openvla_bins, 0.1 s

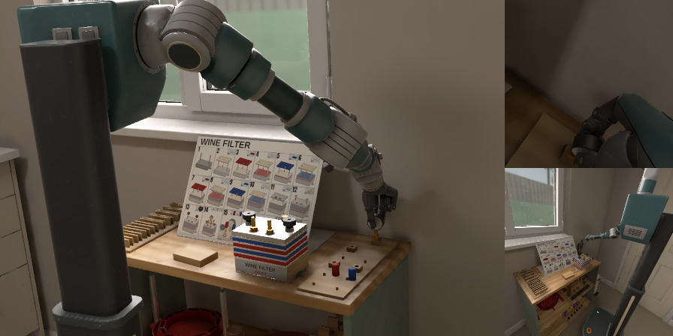R 321 140 1720, 7 96 28, 53 -27 80, 12, tips 14 33 124, 24 60 125, 7 62 125, -10 42 57, -22 42 51. Base. Camera 701, -7 -96 -27

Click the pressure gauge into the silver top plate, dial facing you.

119 124 125 128 128 128 0 128 129 127 128 128 128 128 128 128 128 129 127 128 128 128 128 128 128
